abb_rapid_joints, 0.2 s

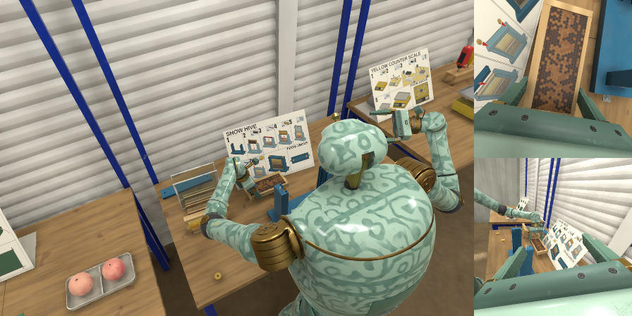R joints -6 41 54 117 -82 98 -102, 363 -385 363, 54 84 -7, 78 -47 40, 110. L joints 62 23 -59 78 -136 95 -79, 539 71 69, -4 -41 -91, -100 7 1, 90. Torso joints 292. Base. Camera -266 435 1139, 67 -25 -70, -43 -90 -9
T_ROB_R: MoveAbsJ [-5.6,41.0,53.5,117.0,-82.4,98.2,-101.8], vmax, fine, tool0;
T_ROB_R: g_MoveTo 110.0;
T_ROB_L: MoveAbsJ [61.9,23.0,-59.5,77.8,-135.6,95.0,-79.4], vmax, fine, tool0;
T_ROB_L: g_MoveTo 89.8;
Set_torso [292.3];
Set_base [0.0,0.0,0.0];

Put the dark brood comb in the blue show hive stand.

T_ROB_L: MoveAbsJ [62.7,23.4,-59.5,78.9,-135.2,95.9,-79.0], vmax, fine, tool0;
T_ROB_L: g_MoveTo 79.8;
